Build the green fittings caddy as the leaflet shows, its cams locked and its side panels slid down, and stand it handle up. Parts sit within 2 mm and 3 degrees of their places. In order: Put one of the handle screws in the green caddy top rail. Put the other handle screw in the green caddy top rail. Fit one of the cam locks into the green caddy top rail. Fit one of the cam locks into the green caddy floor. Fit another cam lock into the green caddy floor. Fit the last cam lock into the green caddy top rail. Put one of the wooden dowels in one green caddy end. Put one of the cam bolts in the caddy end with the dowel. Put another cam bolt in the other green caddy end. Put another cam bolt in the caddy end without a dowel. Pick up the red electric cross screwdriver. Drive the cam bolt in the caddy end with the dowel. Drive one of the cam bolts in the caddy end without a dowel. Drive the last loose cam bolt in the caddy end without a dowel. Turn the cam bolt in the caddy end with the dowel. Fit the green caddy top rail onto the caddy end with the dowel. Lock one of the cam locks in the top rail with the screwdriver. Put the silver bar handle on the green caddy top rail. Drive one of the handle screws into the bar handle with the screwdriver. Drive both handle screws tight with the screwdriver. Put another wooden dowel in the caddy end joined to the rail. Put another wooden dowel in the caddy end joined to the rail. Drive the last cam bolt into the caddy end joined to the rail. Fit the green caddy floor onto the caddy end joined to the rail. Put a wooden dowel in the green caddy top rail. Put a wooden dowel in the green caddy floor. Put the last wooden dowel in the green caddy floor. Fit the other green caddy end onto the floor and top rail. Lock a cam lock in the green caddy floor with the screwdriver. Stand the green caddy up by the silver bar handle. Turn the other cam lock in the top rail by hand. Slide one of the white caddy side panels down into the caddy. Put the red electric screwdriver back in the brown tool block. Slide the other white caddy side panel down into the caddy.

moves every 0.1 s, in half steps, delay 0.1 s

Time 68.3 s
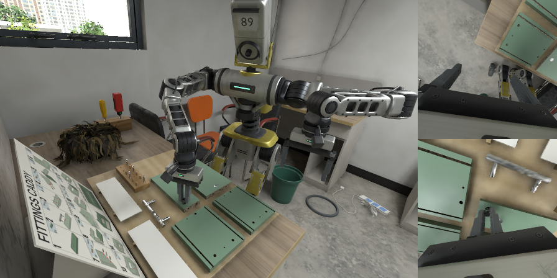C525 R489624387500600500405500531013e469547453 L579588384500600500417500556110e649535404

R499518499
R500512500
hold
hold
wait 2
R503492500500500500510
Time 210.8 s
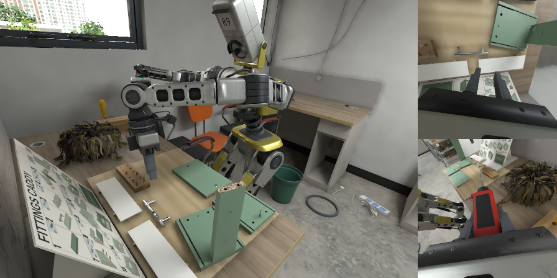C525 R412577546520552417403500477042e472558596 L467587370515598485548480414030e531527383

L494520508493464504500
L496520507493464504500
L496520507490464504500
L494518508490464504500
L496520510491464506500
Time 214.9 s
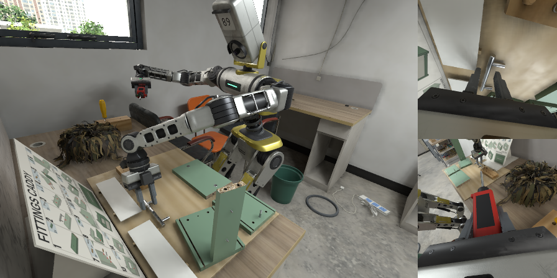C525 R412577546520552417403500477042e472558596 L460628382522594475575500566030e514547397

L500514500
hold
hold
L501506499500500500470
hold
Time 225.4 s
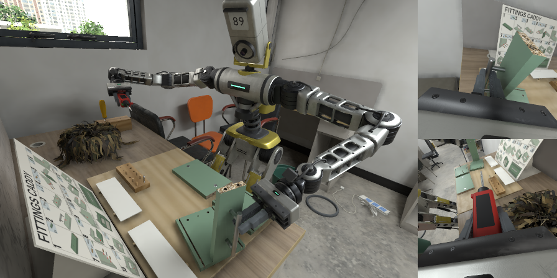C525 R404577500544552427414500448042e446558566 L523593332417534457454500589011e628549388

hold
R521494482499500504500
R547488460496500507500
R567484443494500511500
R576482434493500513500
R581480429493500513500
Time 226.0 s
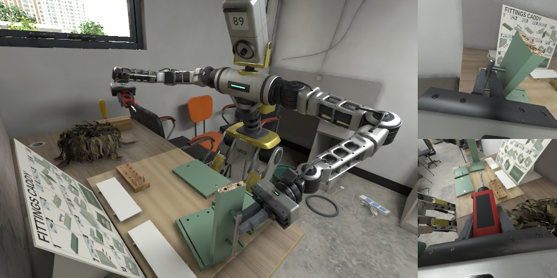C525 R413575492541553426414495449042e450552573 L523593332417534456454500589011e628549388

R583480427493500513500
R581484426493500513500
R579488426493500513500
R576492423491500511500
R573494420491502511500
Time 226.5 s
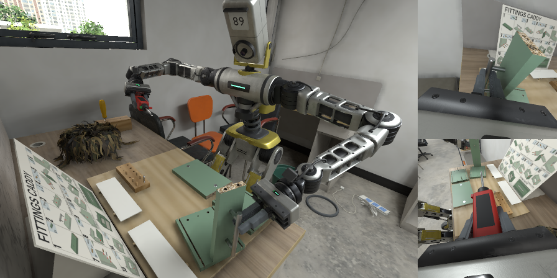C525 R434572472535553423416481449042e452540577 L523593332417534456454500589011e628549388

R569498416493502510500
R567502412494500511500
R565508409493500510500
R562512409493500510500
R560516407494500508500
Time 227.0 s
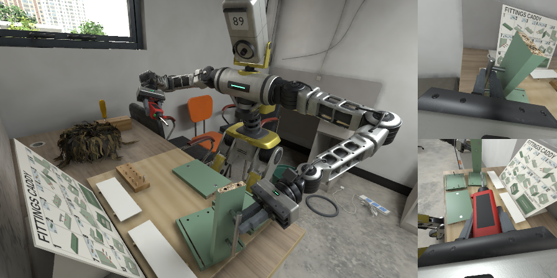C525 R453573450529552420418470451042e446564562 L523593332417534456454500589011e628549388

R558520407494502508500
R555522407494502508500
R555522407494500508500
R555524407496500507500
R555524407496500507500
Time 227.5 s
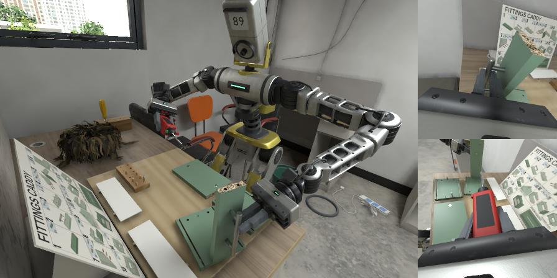C525 R468578425524551417420462453042e444579536 L523593332417534456454500589011e628549388

R555524407496500510500
R555524407496500510500
R555524407496500507500
R555522407496500507500
R552520410496500507500
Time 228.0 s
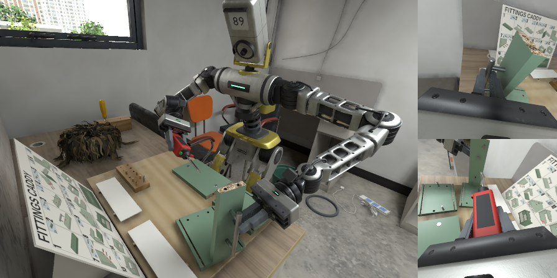C525 R483586400521550416423455454042e451586509 L523593332417534456454500589011e628549388

R548516417496502507500
R539508434
R529502452499500501500
R516500473
hold
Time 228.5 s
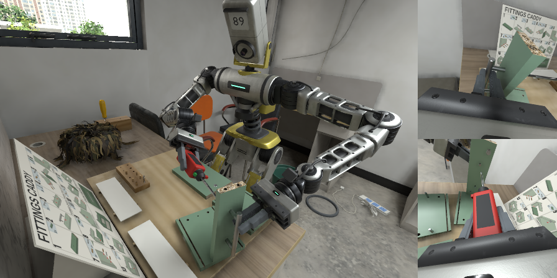C525 R494590380518549415425451456042e461587491 L523593332417534456454500589011e628549388

hold
hold
hold
hold
hold
R506494494499500499500
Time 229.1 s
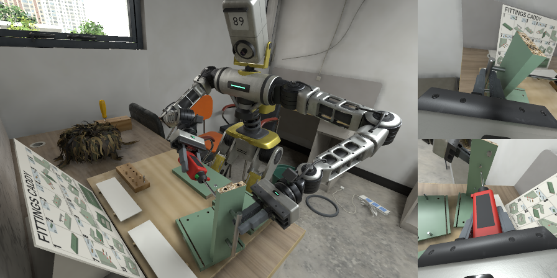C525 R495590379518549415425451456042e462587490 L523593332417534456454500589011e628549388

R511492489497500500500
R511492489497500500500
R507496490
R504498493
R503498494
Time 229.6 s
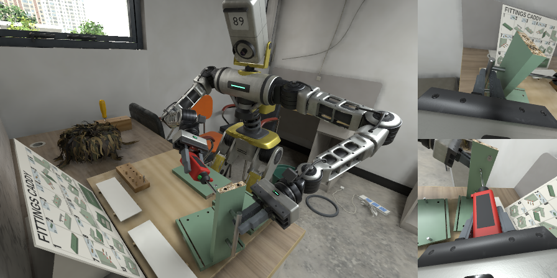C525 R497589376518548414425450456042e464586488 L523593332417534456454500589011e628549388

R504498496
R503498494 L499498501
R504500493 L499498504
R504500493 L496498507
R506498492 L494498508
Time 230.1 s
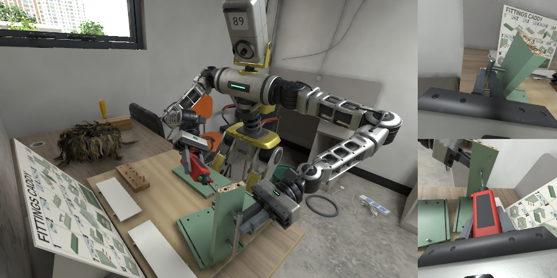C525 R497589375519548414425450456042e464586487 L523593332417534456453500588011e628549388

R507498490 L491498511
R507498490 L491498511
R507500490 L490498515
L489498517
hold
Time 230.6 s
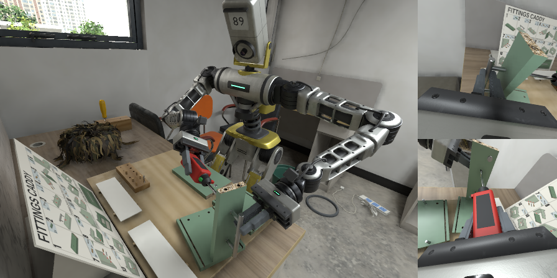C525 R498589374519548414425450456042e465586486 L523593332418535454451500587011e629549388

hold
hold
hold
R509498492
hold
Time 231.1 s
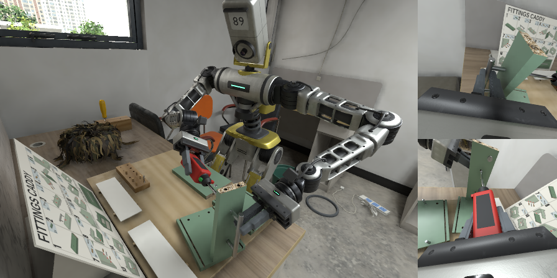C525 R498589374518548414425450456042e465586486 L523593332418535454451500587011e629549388

hold
hold
hold
hold
hold
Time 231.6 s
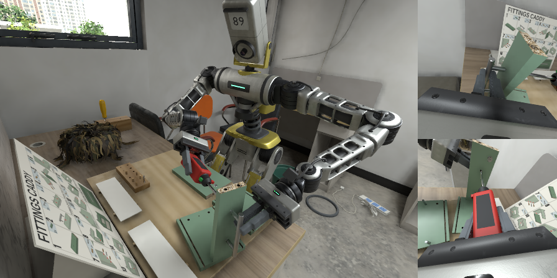C525 R498589374518548414425450456042e465586486 L523593332418535454451500587011e629549388

hold
hold
R504498499 L490496510
R499498504 L493498507
R497498508 L496498504
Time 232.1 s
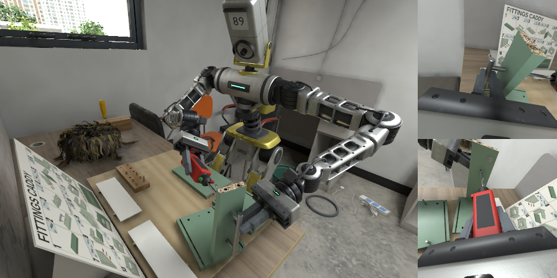C525 R498589375518548414425450456042e465586486 L523593332417535456453500588011e629549388

R496498510
R497498508 L499498501
hold
hold
hold
R486498520 L499498501501500501510
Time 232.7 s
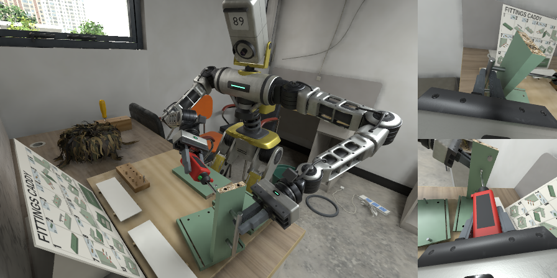C525 R497589376519548414425450456042e464586487 L523593332417534456454500589011e628549388

R469498534501500499500 L499498501501500501508
R443506514504500493500
R427516482509500486500 L501504499
R425530469513502479500 L500520497
R441540477516504473500 L496536499
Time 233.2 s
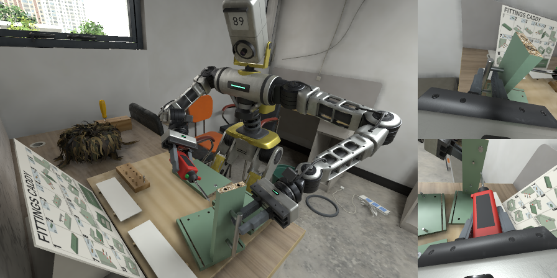C525 R486591378521550416423456454042e459585491 L522593333417534457454499589019e628549388

R470552495517504469500 L494546497
R500558514517504469500 L496548496
R534562537516502470500 L497544497
R557558550513502473500 L499538499
R572550545510502479500 L499522499
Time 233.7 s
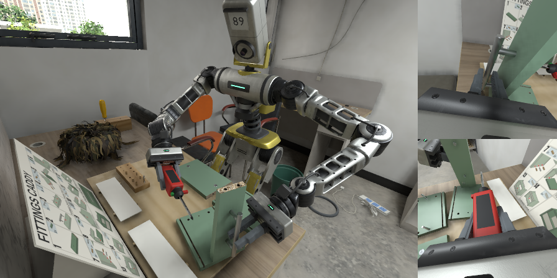C525 R481605379534555424413486452042e460587492 L521604332417534457454499589019e626560388

R575538528507502485500 L500508500500500500481
R558520496504500490500 L500498500
R537506472
R516500473
hold
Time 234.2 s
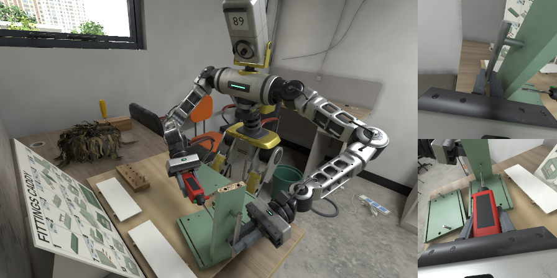C525 R497614382540555427412500453042e466593493 L521607332417534457454499589011e626562389

hold
L499496501
hold
hold
hold
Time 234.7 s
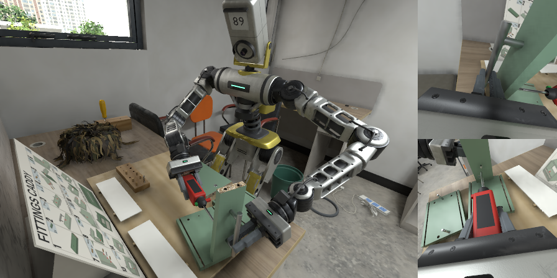C525 R498614381540555427412500453042e467593492 L521607332417534457454499589011e625562389

hold
R503494492
R507492485499502499500
R507492485
R504496490
R504498493
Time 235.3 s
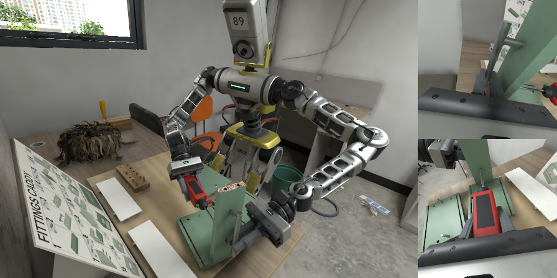C525 R499613378539555426412500453042e468592490 L521607332417534457454499589011e626562389

R504500493
R503498494
R503498494
R504498493
R506498494 L497500506
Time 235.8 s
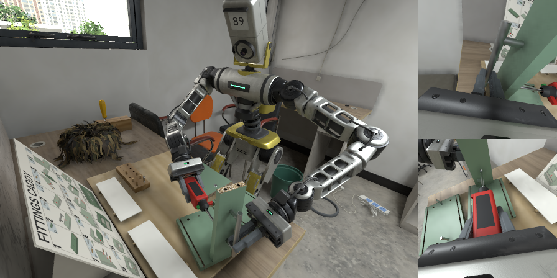C525 R499613377539555426412500453042e469592488 L521607331417534456453500588011e626562389

R506498492 L494500508
R507498490 L494500511
R509498489 L493500513
R510498490 L491500514
hold
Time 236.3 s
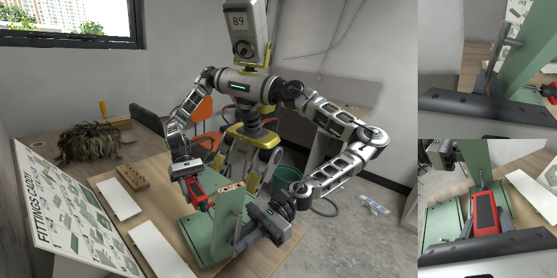C525 R500613376539555426412500453042e469591488 L522607331418534454452501588011e626562389

hold
hold
hold
R507498493
hold
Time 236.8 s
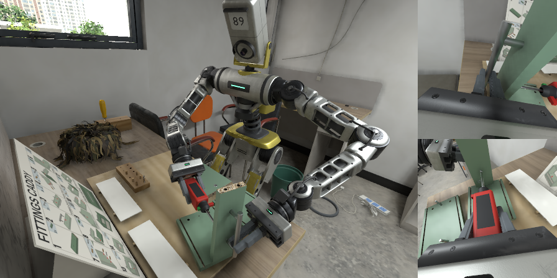C525 R500613375539555426412500453042e469591487 L522607331418534454452502588011e626562389

hold
hold
R509498492
hold
hold
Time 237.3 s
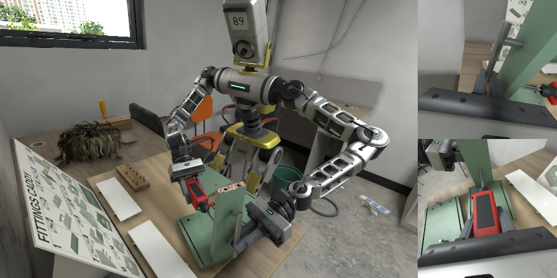C525 R500613375539555426412500453042e469591487 L522607331418534454452502588011e626562389

hold
hold
hold
hold
hold
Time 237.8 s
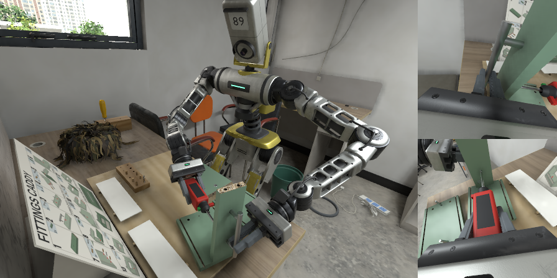C525 R500613375539555426412500453042e469591487 L522607331418534454452502588011e626562389

hold
R507498493
hold
hold
hold
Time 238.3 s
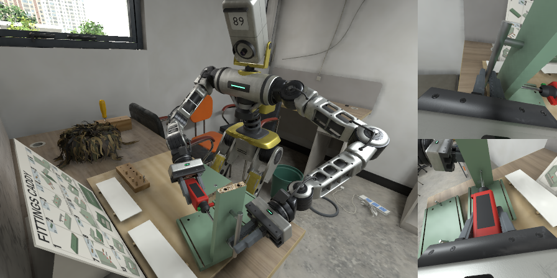C525 R500613375539555426412500453042e470591487 L522607331418534454452502588011e626562389

R507498493
hold
hold
hold
hold
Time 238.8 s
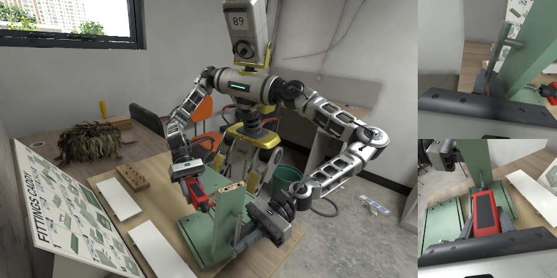C525 R500613375540555426412500453042e470591487 L522607331418534455452501588011e626562389

R506498492
hold
hold
hold
hold
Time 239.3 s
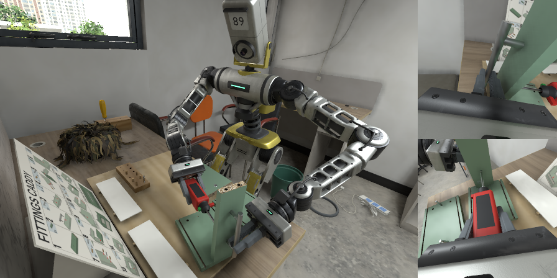C525 R500613375540555426412500453042e470591487 L522607331418534454452501588011e626562389

hold
hold
R507498493
hold
R507498490
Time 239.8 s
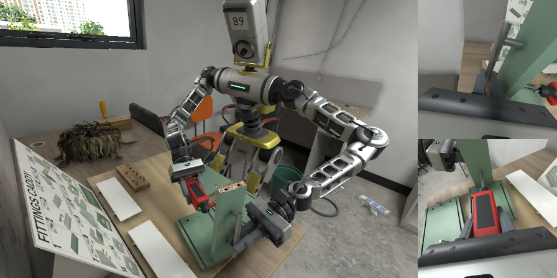C525 R500613375540555426412500453042e470591487 L521607331418534455452501588011e626562389

hold
hold
hold
hold
hold
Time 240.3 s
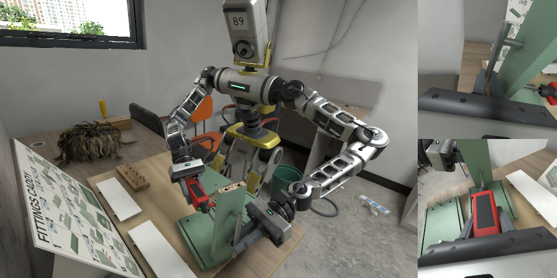C525 R500613375540555426412500453042e470591487 L521607331418534455452501588011e626562389

hold
hold
hold
R503498500 L494498511
R500500506500500500500 L497498506
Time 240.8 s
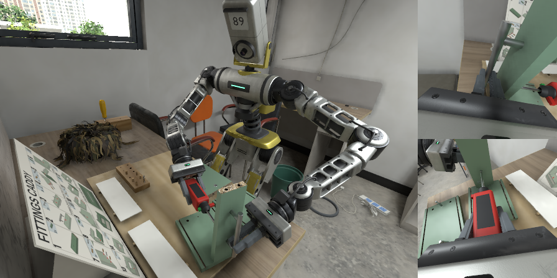C525 R500613375540555426412500453042e470591486 L521607331418534455452500588011e626562389

R496500510
R494498511
R496498510
hold
hold
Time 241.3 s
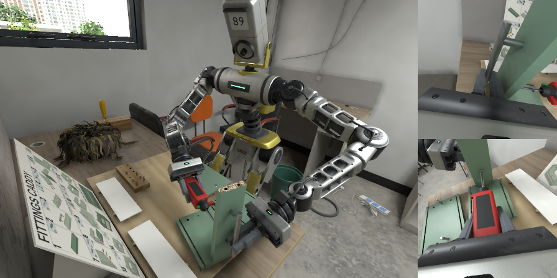C525 R500613377540555426412500453042e469592488 L521607332417534456453500589011e625562389

hold
R501498499
R501498496
R501498496
R503498497
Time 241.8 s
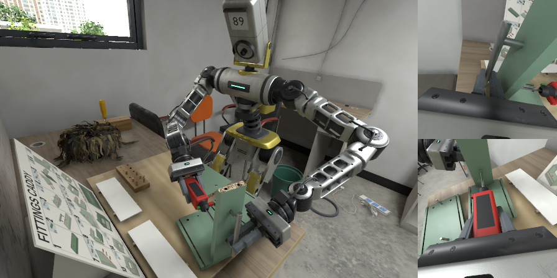C525 R500613376540555426412500453042e469591488 L521607332417534456454500589011e625562389

R503498497
R503496497
R504498496
R504498496
R503498494
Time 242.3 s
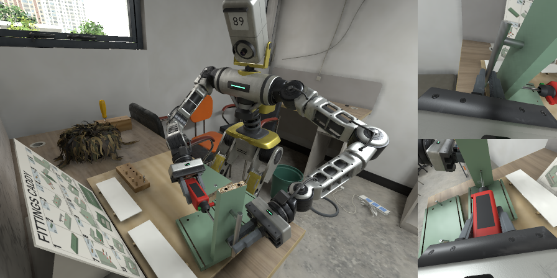C525 R500613375540555426412500453042e469591487 L521607332417534456453500588011e625562389

R503498494 L497496506
R504498493
L494496511
R506498492 L493498513
L491498514
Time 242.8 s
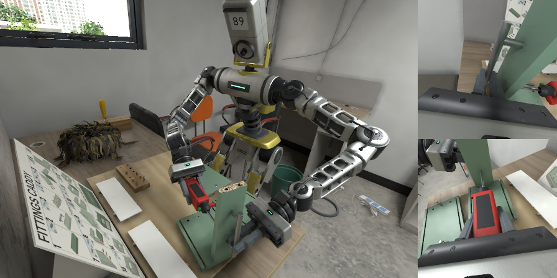C525 R500613375540555426412500452042e470591486 L522607331417534455452500588011e626562389

R507498493500502500500 L490498515
R507498493
hold
hold
hold
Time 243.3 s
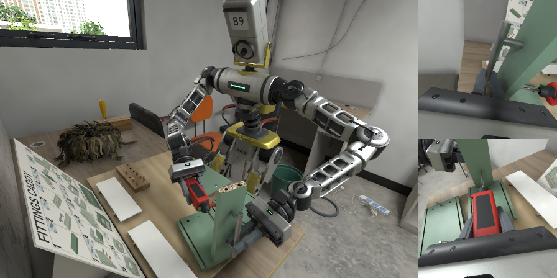C525 R500613375539554426412500453042e470591487 L521607331418534455452500588011e626562389

hold
hold
hold
hold
hold
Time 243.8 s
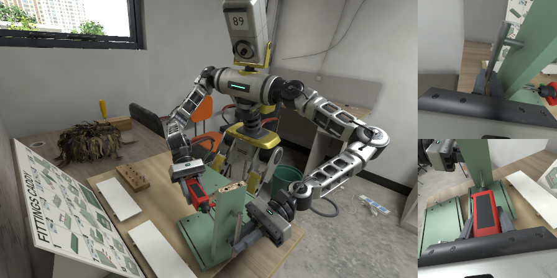C525 R500613375539554426412499453042e470591487 L521607331418534455452500588011e626562389

hold
hold
hold
hold
hold
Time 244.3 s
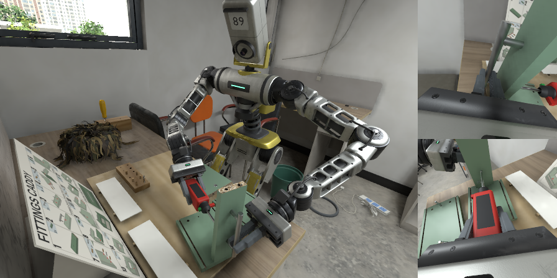C525 R500613375539554426412499453042e470591487 L521607331418535455452500588011e626562389

hold
hold
hold
hold
R503498500 L494498511
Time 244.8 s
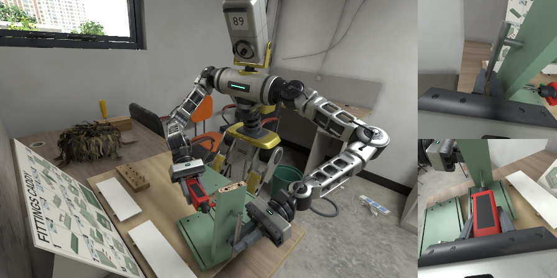C525 R500613375539554426412499453042e470591487 L521607331418534455452500588011e626562389

R500498506500500500500 L496498507
R496500510 L497500503
R496498510
R497498508
hold
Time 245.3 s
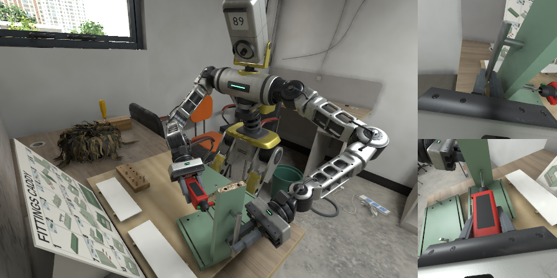C525 R500613376539554426412499453042e469592488 L521607332417534457454499589011e625562389

hold
hold
L500500500
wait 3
R491496517 L501498501500500500510
R481492532 L500498500500500500508
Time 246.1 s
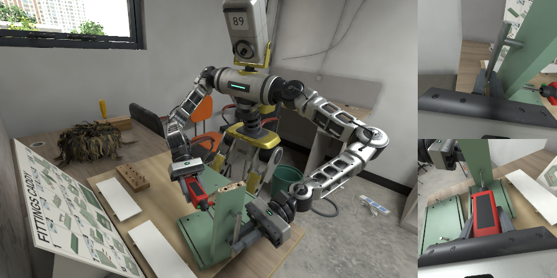C525 R500613377539555426412499453042e469592488 L521607332417534457454499589011e625562389

R476472538504502504500
R478446532510504507500 L501498501
R484422527508504506500 L501482501
R490414521 L501464501
R500420506496498496500 L500454500
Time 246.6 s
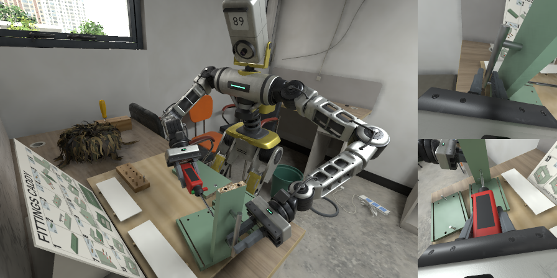C525 R495603385535559428411498455042e461589493 L521605332417534457454499589019e626561388

R510434490492496491500 L500456500
R516462476493496493500 L500460500
R517486469 L501464501
R513498479 L500480500
L501492499
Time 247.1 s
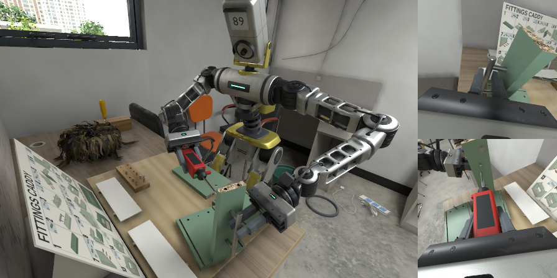C525 R497590382540555427412500453042e461584488 L521594332417534457454499589019e627550387

L500500500
hold
L500500500500500500481
hold
R500498500
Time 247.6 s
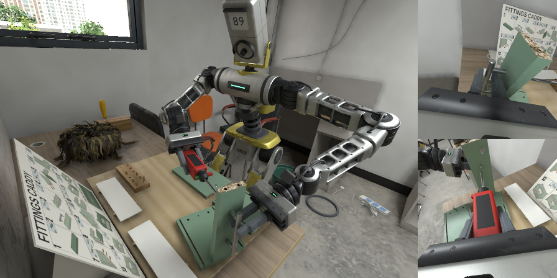C525 R498590381539555427412500453042e461584488 L521593332417534457454499589011e627550387

hold
R500498500
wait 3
R503496492
R504494484
R506494483500498500500
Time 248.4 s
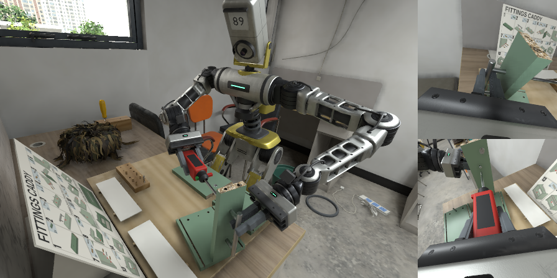C525 R498590380539555427412500453042e461584487 L521593332417534457454499589011e627550387

R504496484
R506496489
R506496492
R503498494
R503498494499500499500
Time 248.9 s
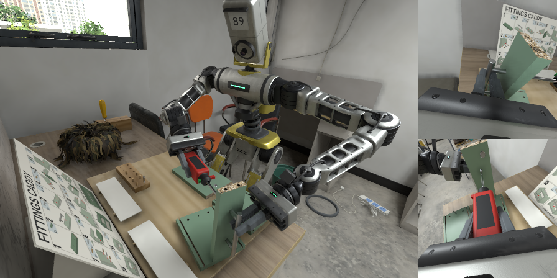C525 R499589376540555427412500452042e463582483 L521593332417534457454499589011e627550387

R503500494
R503500494
R503498494 L497498506
R506498494
R504500493 L496498510
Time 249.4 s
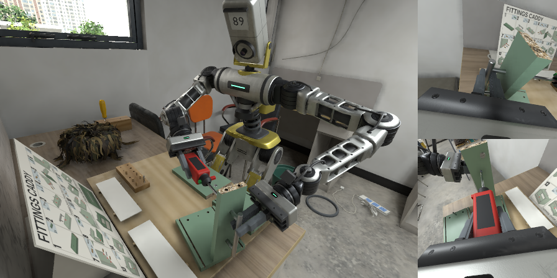C525 R499589375541555427412501452042e464582483 L521593331417534456453499588011e627550387

R506500492 L494498511
R507500490 L491498514
R509500489 L490498515
hold
hold
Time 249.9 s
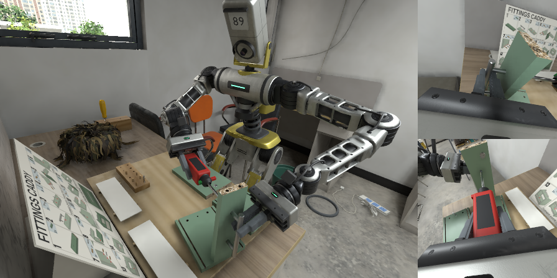C525 R500589375541555427412501452042e464581482 L522593331418535454451499587011e627550387

hold
hold
hold
hold
hold
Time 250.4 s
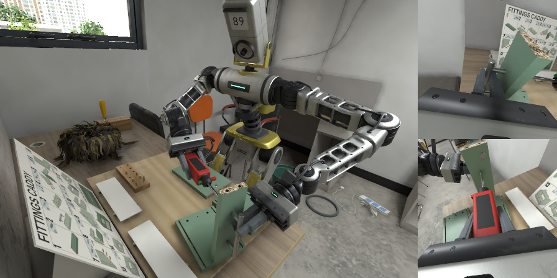C525 R500589374541555427412501452042e464581482 L522593331418535454451500587011e627550387

hold
R509500492
hold
hold
hold
